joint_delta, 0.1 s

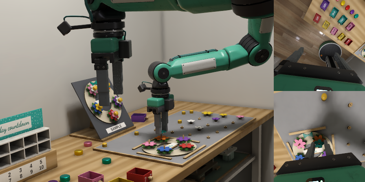R joints 5 26 -28 92 25 -84 50, 451 -260 59, 0 0 -100, -41 -91 0, 32. L joints 30 63 -44 116 64 -91 43, 467 363 310, 0 0 -100, 0 -100 0, 110. Torso joints 945. Base. Camera 236 1246 483, 19 -96 -18, -98 -19 -4

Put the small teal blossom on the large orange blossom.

R500496498488497510497496 B500500500
